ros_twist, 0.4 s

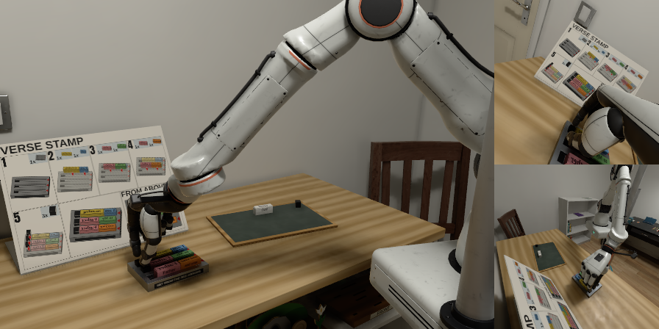R 424 604 53, 11 15 -98, 91 37 15, 4, tips 22 49 176, 22 87 178, 9 62 105, -14 57 94, -30 56 85. Camera -533 620 548, 92 -24 -29, -25 -97 2

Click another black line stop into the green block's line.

twist: {linear: {x: -0.001, y: 0.001, z: 0.004}, angular: {x: 0.00, y: 0.00, z: 0.00}}
gripper: {position: 0.011}
thumb: {thumb_x: 0.000, thumb_y: -0.004, thumb_z: 0.000}
index: {index_x: 0.000, index_y: 0.000, index_z: 0.000}
middle: {middle_x: 0.000, middle_y: 0.000, middle_z: 0.000}
ring: {ring_x: 0.000, ring_y: 0.000, ring_z: 0.000}
little: {little_x: 0.000, little_y: 0.000, little_z: 0.000}
